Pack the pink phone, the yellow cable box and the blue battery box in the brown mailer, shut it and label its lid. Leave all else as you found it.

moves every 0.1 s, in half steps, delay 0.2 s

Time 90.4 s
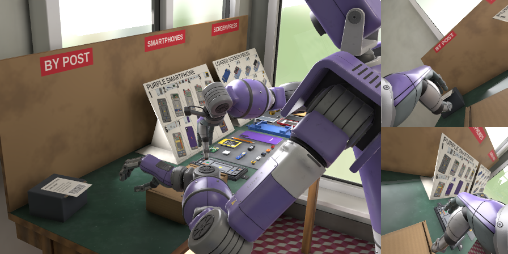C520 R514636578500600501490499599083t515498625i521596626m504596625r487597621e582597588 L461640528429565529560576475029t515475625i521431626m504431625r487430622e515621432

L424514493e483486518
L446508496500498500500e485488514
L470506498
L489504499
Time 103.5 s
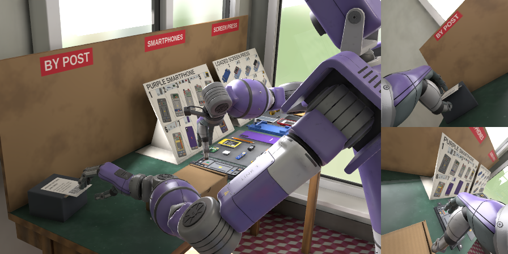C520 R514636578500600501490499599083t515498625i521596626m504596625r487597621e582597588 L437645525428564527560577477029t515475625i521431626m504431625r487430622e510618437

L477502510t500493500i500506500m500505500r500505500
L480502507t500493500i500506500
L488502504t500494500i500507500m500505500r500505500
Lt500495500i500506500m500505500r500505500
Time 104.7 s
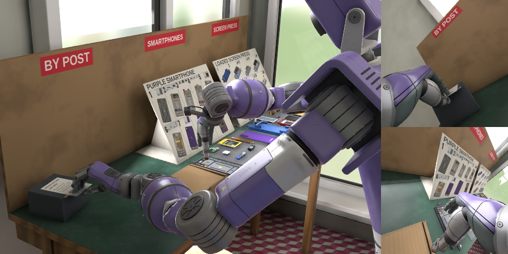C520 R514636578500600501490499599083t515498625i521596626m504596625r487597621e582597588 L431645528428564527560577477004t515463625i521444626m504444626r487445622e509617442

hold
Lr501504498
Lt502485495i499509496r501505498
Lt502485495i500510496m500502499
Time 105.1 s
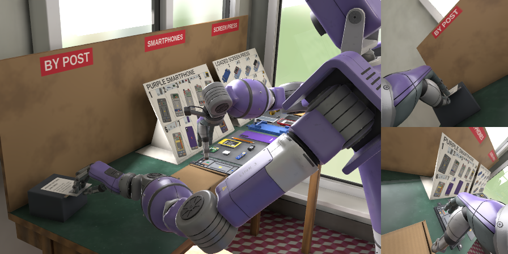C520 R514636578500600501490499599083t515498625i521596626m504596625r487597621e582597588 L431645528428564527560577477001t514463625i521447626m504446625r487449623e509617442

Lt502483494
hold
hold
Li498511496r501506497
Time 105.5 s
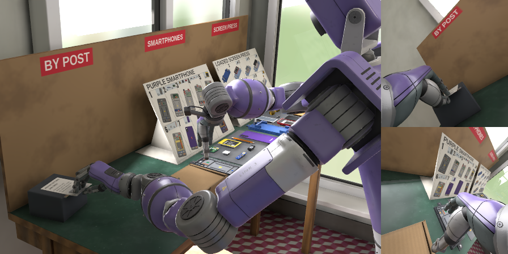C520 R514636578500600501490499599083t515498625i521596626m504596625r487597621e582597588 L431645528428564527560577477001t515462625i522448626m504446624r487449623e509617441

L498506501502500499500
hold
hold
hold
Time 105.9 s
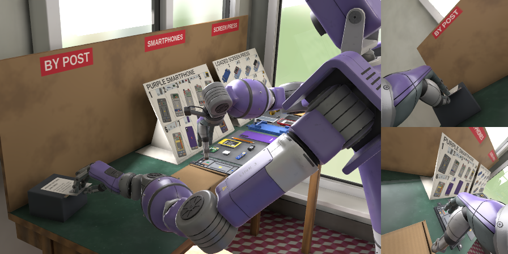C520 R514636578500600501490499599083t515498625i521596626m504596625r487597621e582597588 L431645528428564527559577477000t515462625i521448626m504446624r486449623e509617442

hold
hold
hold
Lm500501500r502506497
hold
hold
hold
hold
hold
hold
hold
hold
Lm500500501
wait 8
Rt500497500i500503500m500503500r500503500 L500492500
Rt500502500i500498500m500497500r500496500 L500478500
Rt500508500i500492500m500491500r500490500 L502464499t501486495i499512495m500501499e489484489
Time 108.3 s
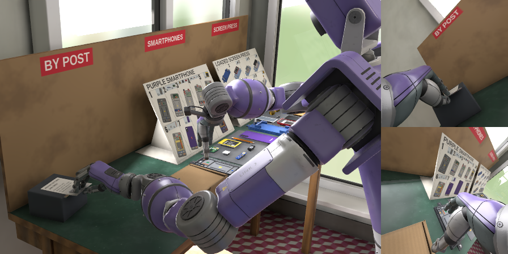C520 R514636578500600501490499599083t515498625i521596626m504596625r487597621e582597588 L431645528427563527559577478000t515462625i521448626m504446625r487449622e510617442

Rt500511500i500489500m500488500r500487500 L506452498m501502498e486482485
Rt500510500i500490500m500488500r500487500 L504448499i499513495m501503498e486482488
Rt500510500i500490500m500488500r500487500 L500450500i498511495r500499501e487484493
Rt500510500i500490500m500488500r500488500 L494446502e486480495
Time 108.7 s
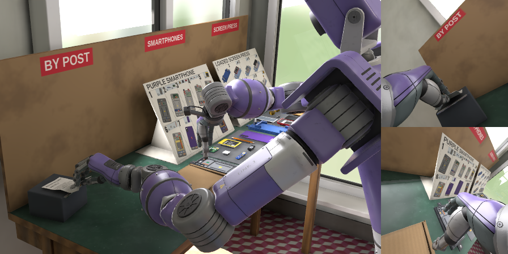C520 R514636578500600501490499599068t515505625i521588626m504587625r487587621e582597588 L431636528428564527560577478000t514458624i522449625m504445625r488454620e507614439

Rt500509500i500489500m500489500r500495500 L492444503e484478499
Rt500509500i500495500m500495500r500495500 L499444506e484480499
Rt500503500i500494500m500497500 L513450510500502500500
Rt500504500 L544470514500504500500t503489496
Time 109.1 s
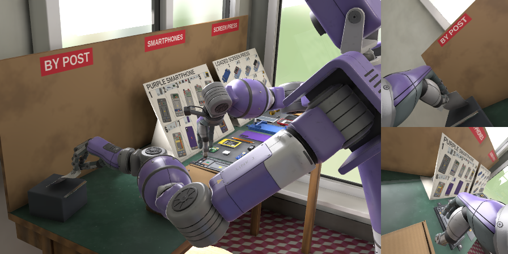C520 R514636578500600501490499599043t515516625i521576626m504573625r487575621e582597588 L430625528428564527560577478000t514458624i520449625m505445625r488453621e504610438

Rt500502499i500497499 L571488516500506500500
Rt501510498i500494499m500497499 L586500517500508500500
Rt500502500i500499500m500499500 L588502516500508500500e513514490
Ri500501500 L588502516500508500500e511512494
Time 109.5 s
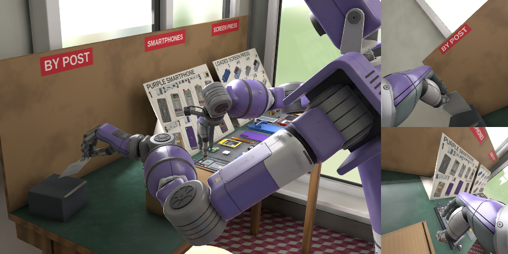C520 R514636578500600501490499599035t515521624i521571625m504572625r487572621e582597588 L441619531429564529559577476000t514458624i520449625m505445625r488453621e505611436

L585502515500508500500
Rm500501500 L588504516500508500500
L588502516500508500500
L586502517500508500500
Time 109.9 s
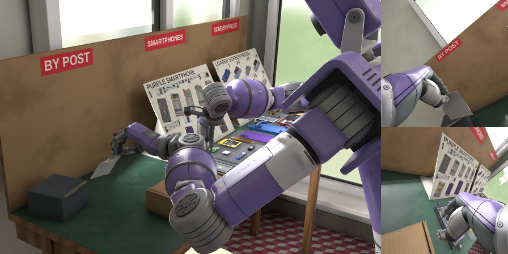C520 R514636578500600501490499599033t515523625i521571625m504571625r487572621e582597588 L458619534431564533558577473000t514458624i520449625m505445625r488453621e507614435

L585502518500508500500t504489497m500505498e515520516
L586502517500508500500e516520518
L588500516500508500500e519522521
L585502515500508500500
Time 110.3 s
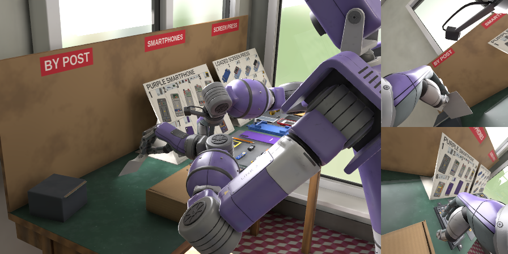C520 R514636578500600501490499599034t515522625i521571625m504571625r487572621e582597588 L477620538433564537556577469000t514459624i520449625m505445625r488453621e511619438

L585502515500508500500
L581504516500508500500
L572508515499506498500e524520525
L543514513500504500500
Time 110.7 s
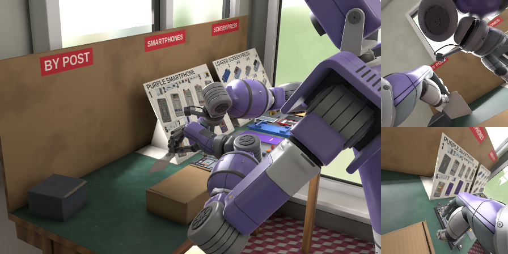C520 R514636578500600501490499599034t515522625i521571625m504571625r487572621e582597588 L496620541435564541554577466000t514459624i520449625m504445625r488453621e516624443

L515522509
L502518506
hold
hold
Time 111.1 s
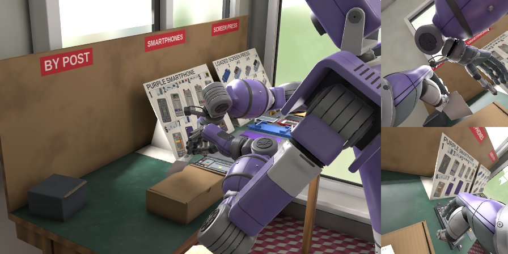C520 R514636578500600501490499599034t515522625i521571625m504571625r487572621e582597588 L506624544436564543553577464000t514459624i520449625m504445625r488453621e521628446

hold
hold
hold
hold
L497500500
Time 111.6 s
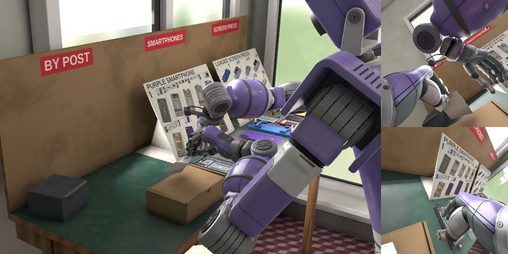C520 R514636578500600501490499599034t515522625i521571625m504571625r487572621e582597588 L506624545436564543553577464000t514459624i520449625m504445625r488453621e521628446

hold
Lt505488496m500504498r500501500
hold
L500502500
L498508504
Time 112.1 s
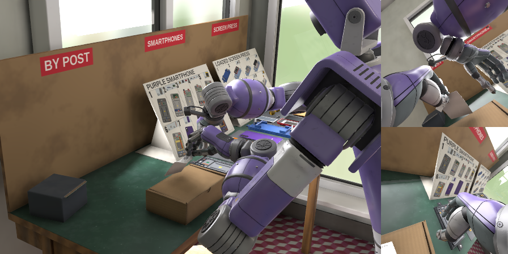C520 R514636578500600501490499599034t515522625i521571625m504571625r487572621e582597588 L505624544436564543553577464000t514459624i520449625m504445625r488453621e520628446

R499500498 L498516507
R493500490 L500522507
R485502477e479494489 L504526502
R473504458e461488479 L512530493
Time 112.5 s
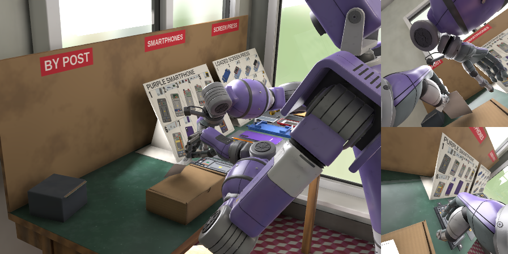C520 R513636578500600501490499599034t515522625i521572625m504571625r487572621e582597588 L505626545436564543553577465000t514459624i520449625m504446625r488453621e521628446

R462506444e448488469 L517534487
R456508436e444490460 L519538485
R454508434498502501500e443492453 L519540485
R456506436e446484453 L519540488t503488496m500502499
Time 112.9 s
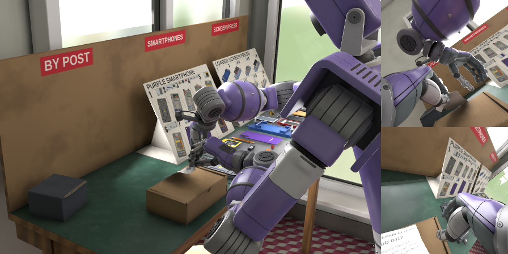C520 R506638566500600501490499599034t515522625i521572625m504571625r487572621e572595581 L508634543436564543553577464000t515459625i520449625m504446625r488453621e524630443

R458510436e447474455 L515542491
R468512452e460474465 L511538491
R477518467e473480475 L508532494
R487522483e485490484 L505520496
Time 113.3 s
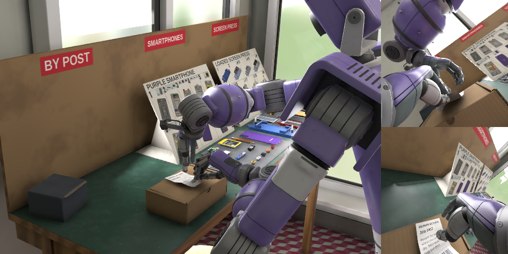C520 R498639555500600500491499600034t515522625i521572625m504571625r487572621e563592573 L512641542436564544553577465000t515459624i520449625m504445625r488453621e527632441

R491522489e491496489 Lr500503499
R494522492
R496520495
R498514497 L498500501
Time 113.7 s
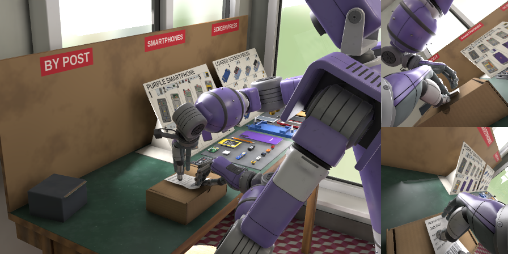C520 R495644551500600500491500600034t515522625i521572625m504571625r487572621e559589568 L512645541436564543553577464000t516460625i520449625m504446624r487452622e528632440

Lt500487495i500510496r501502499
hold
hold
Rt501499500i501499501 L498498501t500493498i500505498r500502499
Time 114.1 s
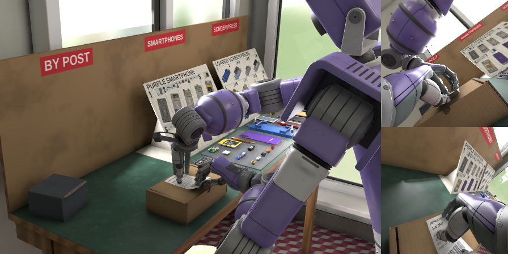C520 R494645550499600501491499600034t514523625i520572625m504571625r487572621e558590568 L512645541436564543553577464000t516460625i520449625m504447624r487452622e528632440

Rt502499500 L500494500499500498500t500500501i499500500m500499500r499500500
L500492500498500497500t500501500i499499500r500499500
Rt501500500 L500490500496502495500t500501500i499498500m500498500r500498500
L502490499495502494500t500502499i500498499m500497500r500497500
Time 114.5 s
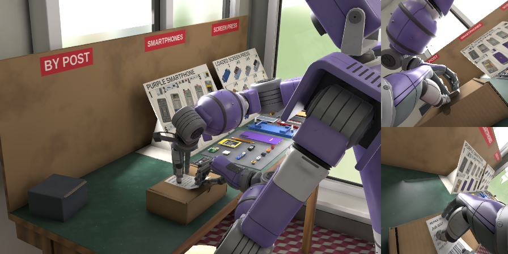C520 R494645551499600501491499600034t516522625i521571625m504571625r487572621e558590568 L512644541437565543554576464000t515461626i520448626m504447624r487451622e528632440

Rt499501500i501501500 L503488498495500494500t500503499i500497500m500496500r500497500
L503488498497500492500t500508499i500490500m500491501r500489500
Ri501503501 L504488499497500492500t500514498i500485500m500486501r500485500
Ri501503501 L512490493494500492500t500517498i501484500m500485501r500481500e495498504
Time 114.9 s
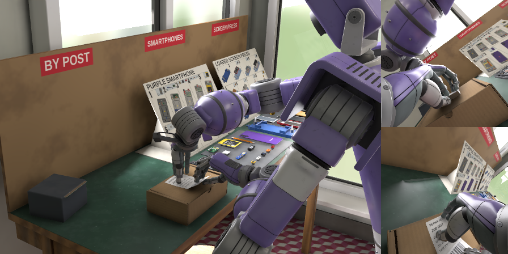C520 R494645550499600501491499600033t515522625i521569625m504571625r487572621e558590568 L512642541440569541556573461005t515465625i520446625m504443624r487448622e527632441

L519490488493500490500t500515498m500491500r501488500
Ri501504500 L525488483492500486500t500511498m500497500r501493500
Rt504502500i500501500 L530488477492500486500t501506499
Rt505503500i499499500 L536486468
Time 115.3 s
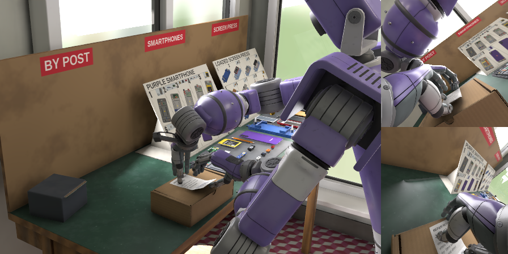C520 R494645550500600500490500600036t511521624i522572626m504571625r487572621e558590568 L515641538445575537562566458038t514482623i521429625m504428625r488429622e527632441

R501504502t506503500i499499500 L538486458500500500500t500496501
R501496502 L539486450504500505500t500493502e513502467
R504486499t506503499 L540484444503500508500t500493502e512500463
R522486486t502501500e500480510 L533486454e512500470
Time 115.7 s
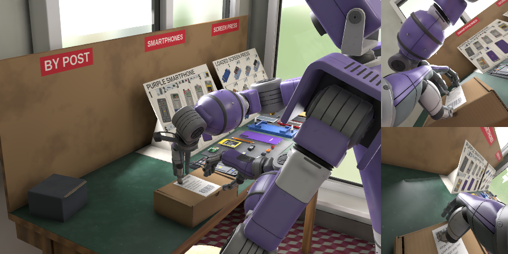C520 R495645550500600500490500600034t516522624i521572626m504571625r487572621e559590568 L524638530447576537563565457038t515482623i521429625m504429625r488428622e530633436

R539496472t499499500e501474514 L524492472502498503500e511502481
R533512480t497499500e499480508 L512498486
R515522491e498496501 L502500496500500500500
R503518498
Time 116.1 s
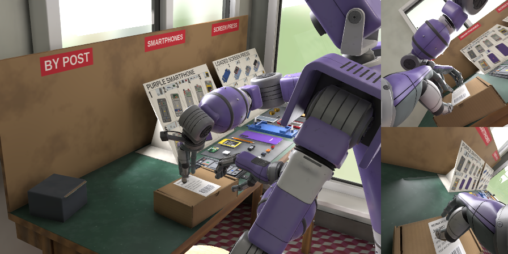C520 R500645546499600500490499600034t516523624i521572626m504571625r487572621e559586570 L529635523444574538561567459034t515478625i521429625m504429625r488428622e532633431

R502510496
R502498499i500499500
R506488495e498482504
R523486485e496468508
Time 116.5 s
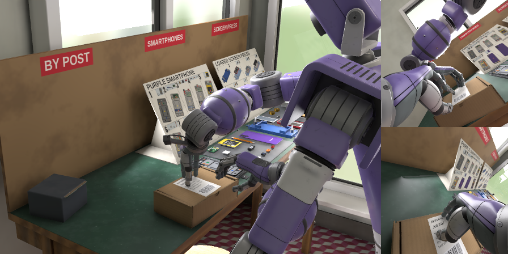C520 R501645546499600501491499600034t515523624i521573626m504571625r487572621e558586570 L529635523445574538561567458034t515478625i521429625m504429625r488428622e532633431

R539494472e495466506
R533512477e498486501
R516522488
R503520498
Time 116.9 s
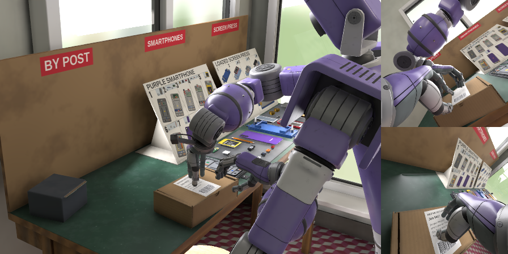C520 R506644542499600501490499600033t515523624i521571625m504571625r487572621e558581571 L529635523445574538561567458034t515478625i521429625m504429625r488428622e532633431

hold
R502510499i500501500
hold
hold
R495508504498498497500i500501501
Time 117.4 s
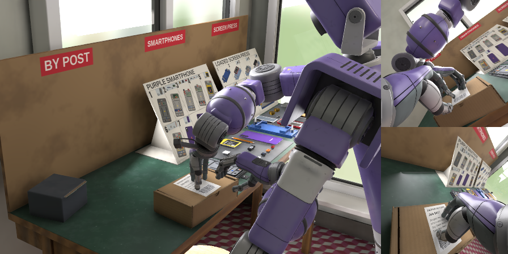C520 R507646542499600501491499600033t515523624i521571625m504571625r487572621e558581571 L529635523445574538561567458034t515478625i521429625m504429625r488428622e532633431

R489508509498496497500
R481508512497494500500
R478508514497492500500i501504502
R477508515499492498500i502506502m500501501
R477510515499492498500i502508502
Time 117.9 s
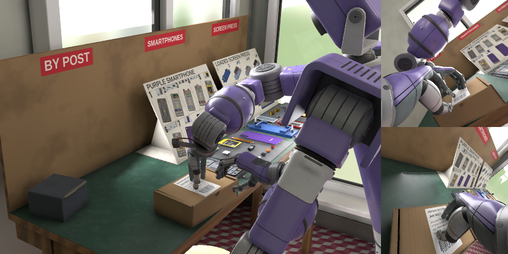C520 R505646543499600501488499599031t515523624i520567624m504571625r487572621e558580571 L529635523445574538561567458034t515478625i521429625m504429625r488428622e532633431

R478510514i502510502
R483510513497496500500i502511502
R487510510498496501500i501512502
Ri501513502m500502501
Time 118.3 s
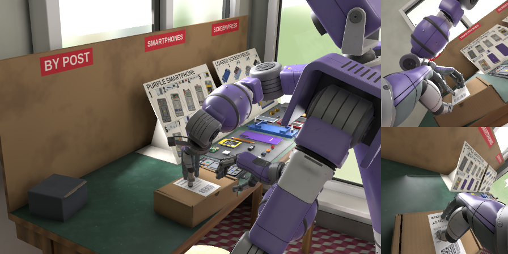C520 R502645545500600501484499599030t515523624i521566625m504570625r487572621e558580571 L529635523445574538561567458034t515478625i521429625m504429625r488428622e532633431

Ri501513502
Ri501514501m501503501
R498510504 L500502503t500497500i500502500m500502500r500504500
R498500504i501513501 L504514505496502495500t500495500i500504500m500504500r500505499
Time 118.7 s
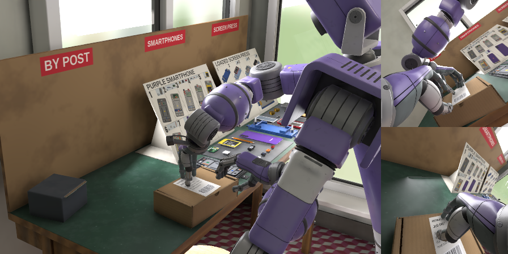C520 R500645546499600501482499598031t515523624i521568625m504570625r487572621e558580571 L529635523445574538561567458034t515478625i521429625m504429625r488428622e532633431

R496486505i500510501m500503501 L509530505493502490500m500504500
R489474509499504498500i500503501e496480501 L515546509488504484500t500498499i500501500m499500500
R481468515499510498500i499493500m499500500 L516556511484506479500t500494499i500503500m500501500r500501500
R478476517499512498500i499490499m500498499 L510556513482508476500t500499500i500500501
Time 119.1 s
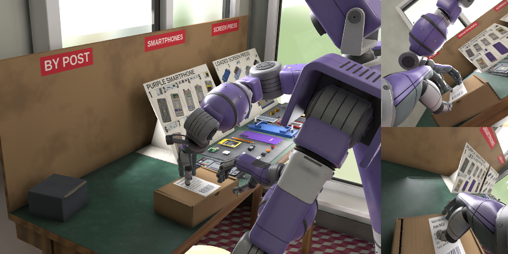C520 R499644547499600500482500598039t515523624i522582626m505573626r487572621e557578572 L530640524449578536564562455026t515474624i521432625m504432625r488433621e533634431

R478484517500510500500m500498499 L503554518481508475500t500495499i500503499m500502499e490496510
R487492510500506500500 L501546517484508479500t499502500i500501500m500501500e488496514
L499536516489506483500e491498512
Ri500499500 L497520510494502489500e496500508
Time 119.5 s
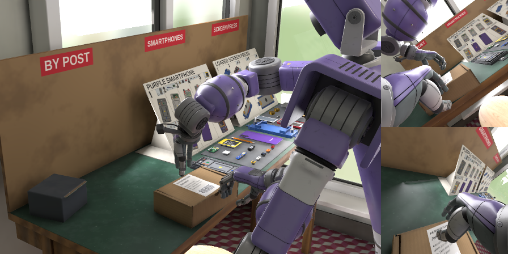C520 R495639550500600500490500599034t515523624i521572625m504572625r487572621e556576570 L533652527465590527570544444021t516470624i521434625m504433625r488433621e532634434

R499500498 L492506509
L486502511t500501501
L481500517
L480498520500496500500
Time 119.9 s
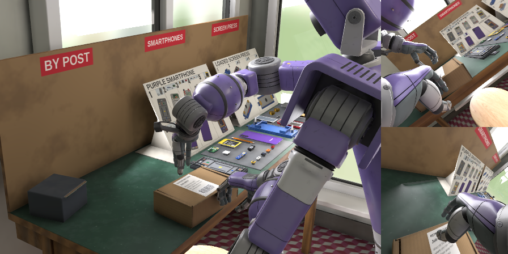C520 R495639550500600500490500600034t515523624i521571625m504571625r487572621e556576570 L532656528471593524572538442023t515472624i521434625m504433625r488433621e532634435

L481500522500492500500
L481500525500492500500m500499501
L481500522500492500500
L485500517500492500500m500498501
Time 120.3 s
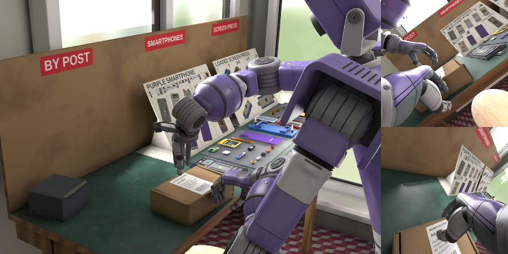C520 R495639550500600500490500600033t515523624i521571625m504571625r487572621e556576570 L528656532470593523574538444024t515473625i521434625m504435625r488433621e531634438

L493500510
L506496498501498502500e499498506
L516492488502498503500
L524488479502500506500
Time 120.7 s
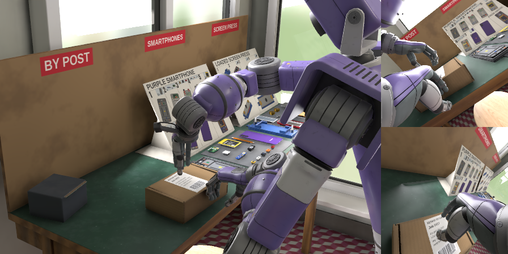C520 R495639550500600500490500600033t515523624i521571625m504571625r487572621e556576570 L525656536469593521576538448024t515473625i521434625m504434626r488433621e532635443

L527482469505500509500m500501500
L516470452510500513500
L502460440513500517500
L494456436514500522500e484480437
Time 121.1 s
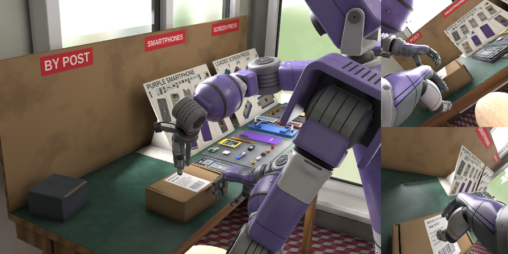C520 R495639550500600500490500600033t515523624i521571625m504571625r487572621e556576570 L530652531464590524574544449024t515473625i521434625m504433626r488433621e533635437

L493456438514500522500e483476438
L493466452511500517500
L495480471506500511500
L497490487
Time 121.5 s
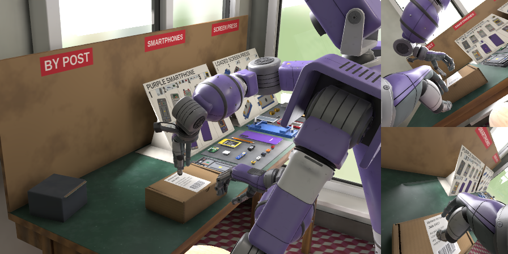C520 R495639550500600500490500600033t515523624i521571625m504571625r487572621e556576570 L529643518452581533567559454024t515473625i521434625m504434626r488433621e531631425

L499498496
hold
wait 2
R512504493500502500500
R528508484
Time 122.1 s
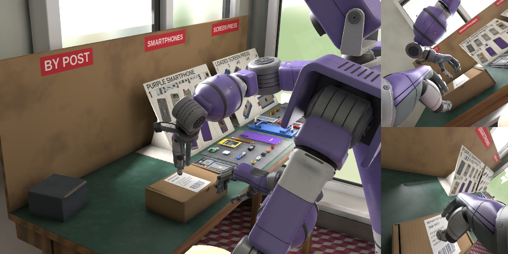C520 R495639550500600500490500600033t515523624i521571625m504571625r487572621e556576570 L528641515449579535565562455024t515473625i521434625m504434626r488433621e530630423

R545512473500504500500
R556516467500506500500
R546520472e505514504
R531524481500504500500
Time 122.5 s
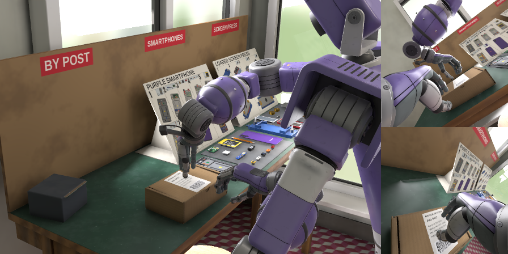C520 R500640547500600500492500600033t515523624i521571625m504571625r487572621e557578571 L528641515449579535565562455024t515473625i521434625m504434626r488433621e530630423

R514524489
R505522496
R502514499
hold
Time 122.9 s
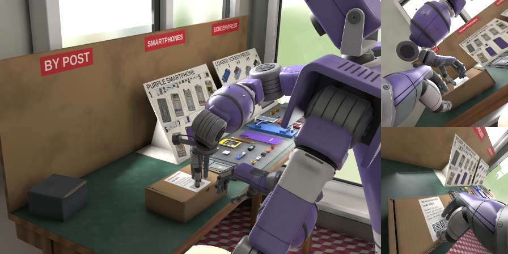C520 R508645542499600500495500600033t515523624i521571625m504571625r487572621e558581571 L528641515449579535565562455024t515473625i521434625m504434626r488433621e530630423

L500500500
hold
hold
R500492500
R501478502t500496500i500505500m500504500r500504500
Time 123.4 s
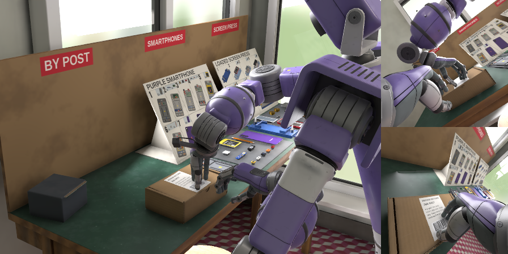C520 R508646542499600501495499600033t515523624i521571625m504571625r487572621e558582571 L528641515449579535565562455024t515473625i521434625m504434626r488433621e530630423

R508458507499500498500t500491500i500510500m500509500r500509500e500456513
R518446514i500509500e503428520
R536444530i500505500e518420537
R555450546e537418548
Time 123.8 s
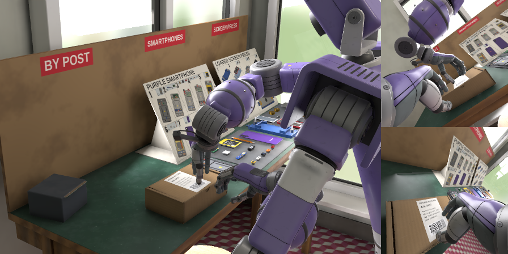C520 R509640543499600500495500600045t515518624i521578625m504577625r487578621e558578572 L528641515449579535565562455024t515473625i521434625m504434626r488433621e530630423

R566452553e546414550
R559456548e550432545
R546470537e542466536
R528478524e530478522
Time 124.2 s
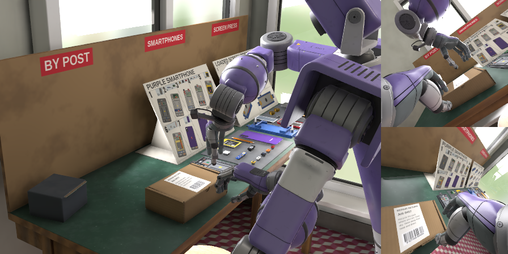C520 R522628554499600500495500600051t515514624i521580625m504580625r487581621e567557584 L528641515449579534565562455024t515473625i521434625m504434626r488433621e530630423

R516494511e513496510
R502496503e504498502
Le498500501
hold
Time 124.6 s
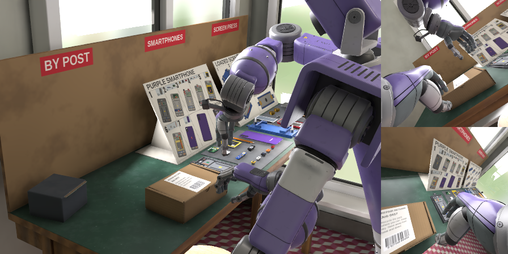C520 R526626557500600500495500600051t515514624i521580625m504580625r487581621e571555587 L528641515449579535565562455024t515473625i521434625m504434626r488433621e531630423

L500502500500500500500
hold
hold
hold
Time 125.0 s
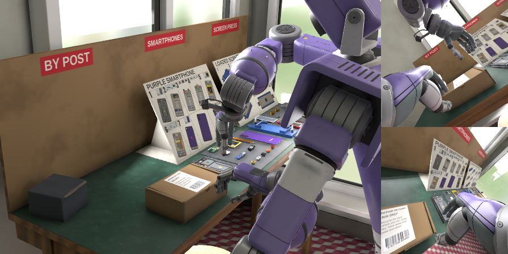C520 R526625557500600500495500600051t515514624i521580625m504580625r487581621e571555587 L528640515449579535565562456024t515473625i521434625m504434626r488433621e530630423

hold
hold
hold
hold
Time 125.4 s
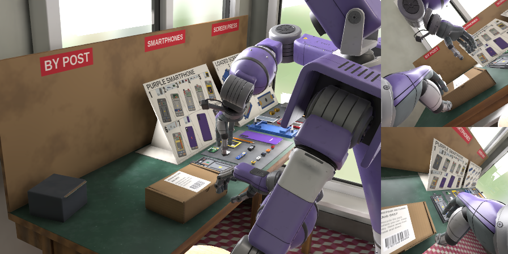C520 R526625557500600500495500600051t515514624i521580625m504580625r487581621e571555587 L528641515449579535565562456024t515473625i521434625m504434626r488433621e530630423

hold
hold
hold
hold
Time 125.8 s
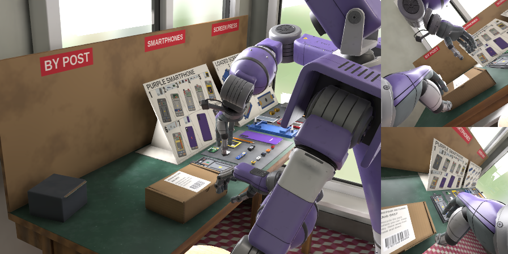C520 R526625557500600500495500600051t515514624i521580625m504580625r487581621e571555587 L528641515449579535565562456024t515473625i521434625m504434626r488433621e530630423

done
